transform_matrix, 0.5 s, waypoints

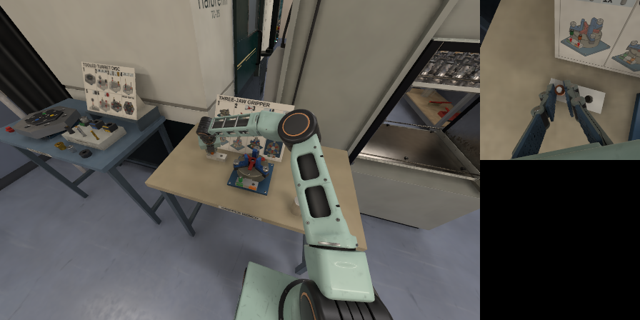R 565 499 53, 43 24 -87, 50 -87 1, 17. Base. Head 17 47. Camera -4 159 660, 66 20 -73, 30 -95 0
matrix: 0.756 0.496 0.427 0.565 0.435 -0.868 0.238 0.499 0.489 0.005 -0.872 0.053; gripper: 0.017
base: 0.000 0.000 0.000
head: 0.302 0.814

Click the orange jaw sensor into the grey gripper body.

matrix: 0.756 0.496 0.428 0.561 0.434 -0.868 0.239 0.495 0.490 0.005 -0.872 0.094; gripper: 0.000
